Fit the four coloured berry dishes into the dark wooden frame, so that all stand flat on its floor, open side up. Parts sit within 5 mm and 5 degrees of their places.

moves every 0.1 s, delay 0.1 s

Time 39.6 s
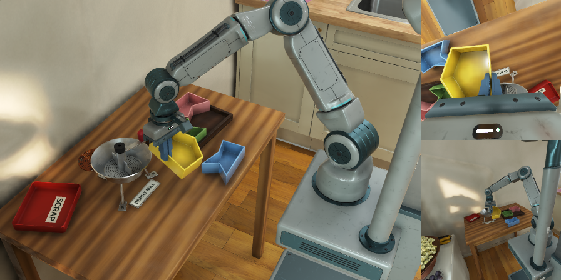C540 R466721492499600497437497422003e542631524

R527499529503481497500e522494513
R525499530503481497500e521496514
R524499531503480497500e521496512
R523499531503480497500e520496510
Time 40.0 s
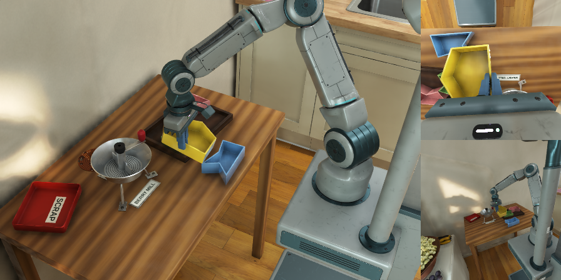C540 R477721504502600502461502408003e552628529

R522499532503481497500e519497511
R520499534503481496500e518499511
R518498535503481496500e517501512
R517499535502481496500
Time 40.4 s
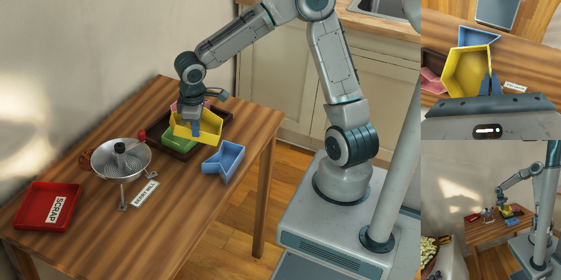C540 R486721518505600506489507401003e560627534

R515499536502481496500
R513499537502481496500
R511499537502481496500
R511499537502481496500e512507516
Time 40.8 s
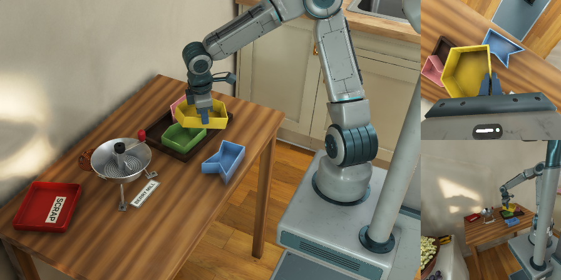C540 R492721533508599510518509402003e567629539

R511499537502481496500e512508516
R511499538502481495500e512508515
R511499537502481495500e511508514
R510498537501481495500
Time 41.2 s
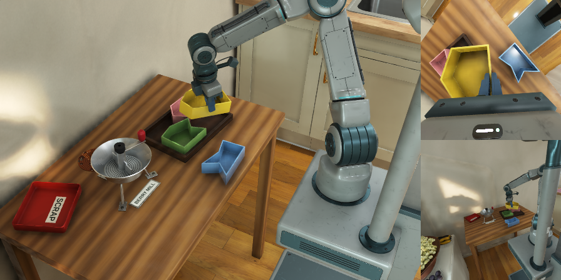C540 R496721549511598515545508411003e571632546

R511499537501481495500
R511502537501481495500
R510508535501482495500
R508522530501483495500e502518519
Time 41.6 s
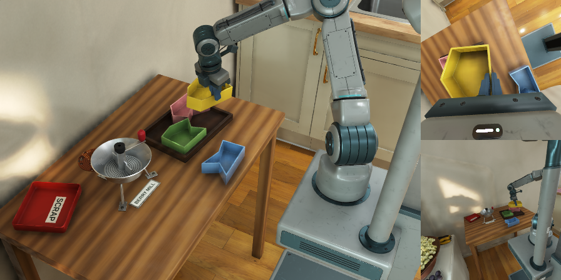C540 R500722565513597519568504427003e576636552

R507535524501484495500e498522521
R504536515501489497500e495519517
R502529506501495499500e494513511
R500518500500498500500
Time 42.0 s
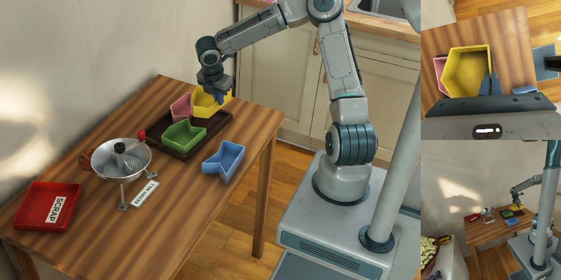C540 R503735574516596522581500441003e575644560

R500510500
R500504500
hold
hold
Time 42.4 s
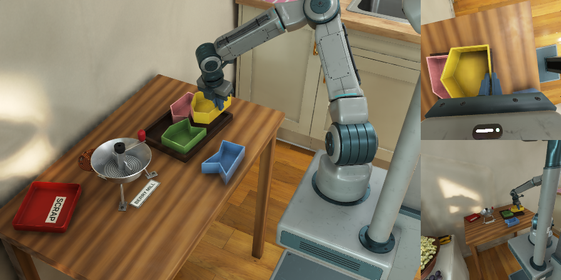C540 R503740574516596522582500442003e574646562

R500499500501500500500
hold
hold
R500501500
R500504501
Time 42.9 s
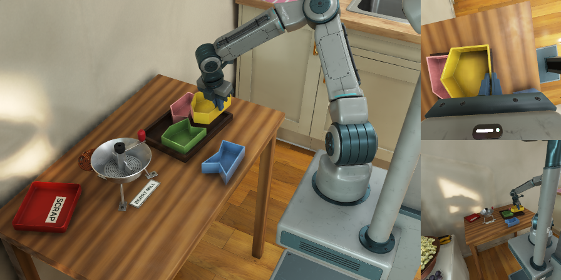C540 R503740574516596522582500442003e574646562

R499509501
R499513500
R495515499
R492515498
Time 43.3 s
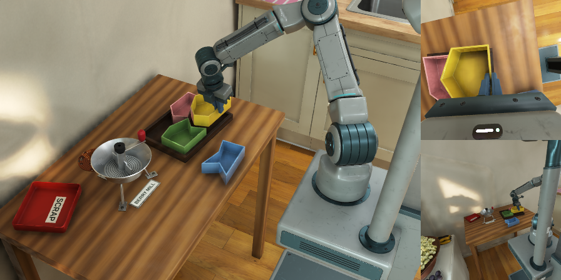C540 R503743574516596522581500442003e572648563

R494514499
R498513500
R501512500e498509506
R501510500
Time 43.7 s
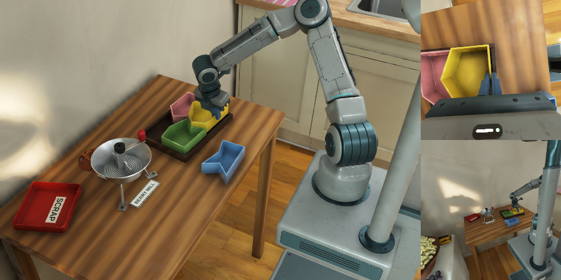C540 R501749574516596522582500442003e569652565

R501507500
R501504499
hold
hold
